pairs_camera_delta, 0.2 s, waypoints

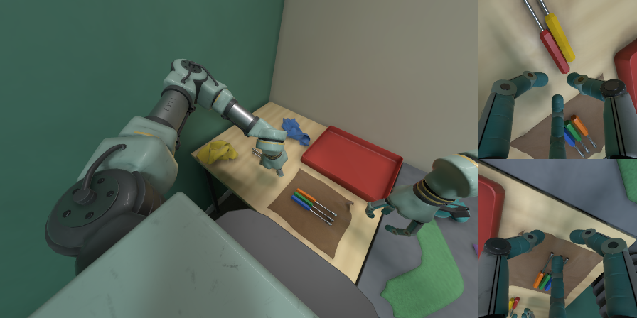R 435 177 481, 1 64 77, -75 51 -42, 40, tips 0 -28 147, 24 14 147, -24 14 146. L 153 32 665, 26 37 89, 61 -78 14, 30, tips 0 23 146, 20 -11 146, -20 -11 147. Base. Camera 591, 0 -64 -77

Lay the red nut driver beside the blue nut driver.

R: position x=+0 y=+0 z=+0 grip=+1 thumb thumb_x=+0 thumb_y=+0 thumb_z=+0 index index_x=+0 index_y=+0 index_z=+0 middle middle_x=-1 middle_y=+1 middle_z=+1 | L: position x=-13 y=-10 z=+23 rotation rx=+0.2 ry=+0.1 rz=-0.1 grip=+1 thumb thumb_x=+0 thumb_y=+0 thumb_z=+0 index index_x=+0 index_y=+0 index_z=+0 middle middle_x=+0 middle_y=+0 middle_z=+0 | base forward=+0 left=+0 turn_left=+0.0
